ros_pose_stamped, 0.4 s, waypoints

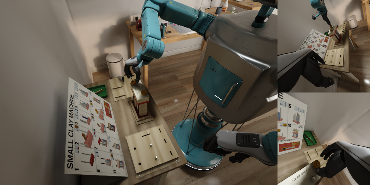R 513 -170 222, 0 -1 -100, 40 -92 1, 38, tips 15 21 124, 24 73 126, 6 73 125. L 400 280 253, 0 0 -100, -69 72 0, 35, tips 15 -12 125, 15 -81 126, 7 -43 74. Base. Camera 658 339 667, -22 -65 -72, -94 35 -3
right_pose: {position: {x: 0.5128, y: -0.1703, z: 0.2220}, orientation: {x: 0.979, y: 0.205, z: -0.002, w: 0.004}}
right_gripper: {position: 0.0375}
right_thumb: {thumb_x: 0.0148, thumb_y: 0.0207, thumb_z: 0.1243}
right_index: {index_x: 0.0242, index_y: 0.0731, index_z: 0.1257}
right_middle: {middle_x: 0.0061, middle_y: 0.0734, middle_z: 0.1252}
left_pose: {position: {x: 0.4002, y: 0.2804, z: 0.2533}, orientation: {x: 0.373, y: -0.928, z: 0.001, w: 0.000}}
left_gripper: {position: 0.0353}
left_thumb: {thumb_x: 0.0147, thumb_y: -0.0122, thumb_z: 0.1246}
left_index: {index_x: 0.0153, index_y: -0.0814, index_z: 0.1258}
left_middle: {middle_x: 0.0066, middle_y: -0.0434, middle_z: 0.0739}
base: {forward: 0.0000, left: 0.0000, turn_left: 0.000}

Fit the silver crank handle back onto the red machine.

right_pose: {position: {x: 0.5140, y: -0.1757, z: 0.2317}, orientation: {x: 0.976, y: 0.217, z: -0.002, w: 0.003}}
right_gripper: {position: 0.0389}
right_thumb: {thumb_x: 0.0149, thumb_y: 0.0197, thumb_z: 0.1243}
right_index: {index_x: 0.0242, index_y: 0.0735, index_z: 0.1257}
right_middle: {middle_x: 0.0061, middle_y: 0.0741, middle_z: 0.1251}
left_pose: {position: {x: 0.4004, y: 0.2801, z: 0.2529}, orientation: {x: 0.374, y: -0.928, z: 0.000, w: -0.001}}
left_gripper: {position: 0.0355}
left_thumb: {thumb_x: 0.0149, thumb_y: -0.0122, thumb_z: 0.1246}
left_index: {index_x: 0.0153, index_y: -0.0817, index_z: 0.1258}
left_middle: {middle_x: 0.0066, middle_y: -0.0434, middle_z: 0.0740}
base: {forward: -0.0005, left: 0.0004, turn_left: 0.000}
